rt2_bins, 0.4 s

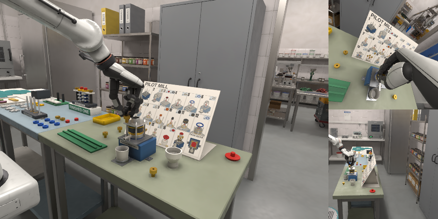R 500 -110 175, 1 2 -100, 96 -28 1, 4, tips 24 55 174, 33 73 176, 12 88 180, -15 61 79, -31 60 72. Base. Camera 2 -631 371, 80 54 -25, 57 -82 5

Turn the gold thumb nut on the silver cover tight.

0 128 129 127 128 128 68 255 128 129 128 128 127 128 129 127 128 128 128 128 127 128 129 128 128 128
